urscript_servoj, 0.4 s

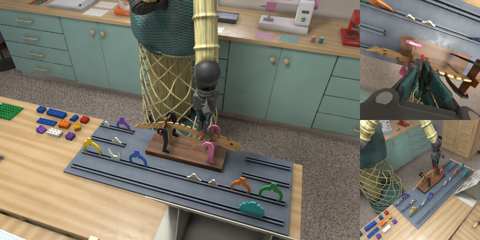R joints 138 -8 -8 111 23 -30 23, 696 -239 183, -1 0 -100, -71 -71 0, 6. Torso joints 650. Base. Camera 1408 -691 935, -68 33 -66, 45 89 -1
servoj([2.4047, -0.1344, -0.1428, 1.9351, 0.4084, -0.5225, 0.4088])
rq_move(242)
set_torso([0.650])
set_base([0.000, 0.000, 0.0000])

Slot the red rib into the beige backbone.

servoj([2.4000, -0.1336, -0.1422, 1.9330, 0.4085, -0.5197, 0.4081])
rq_move(255)
set_base([0.000, 0.000, 0.0001])
